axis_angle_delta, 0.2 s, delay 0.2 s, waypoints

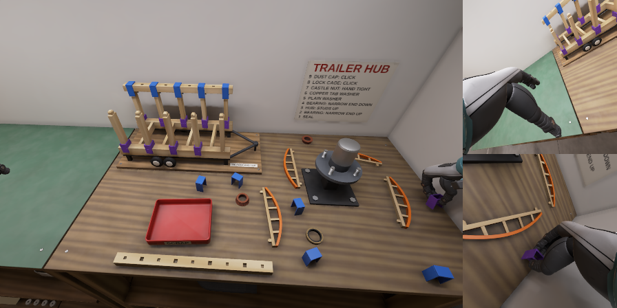R 327 -700 45, -34 -20 -92, 94 -16 -31, 18, tips 15 26 124, 21 59 126, 5 60 125. L 472 378 241, 0 0 -100, -100 0 0, 96, tips 15 12 123, 21 -106 124, 4 -106 125. Base. Head -14 44. Camera 130 -20 563, 70 -18 -69, -25 -97 0

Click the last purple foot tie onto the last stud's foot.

right position: 4.2 3.8 3.4; rotation: -0.01 0.00 1.00 12.4; gripper: 0.3; thumb: 0.2 1.9 -0.6; index: -0.1 -1.5 -0.5; middle: 0.0 -0.7 -0.3
left position: 0.0 0.0 0.0
base: 0.0 0.0 0.0
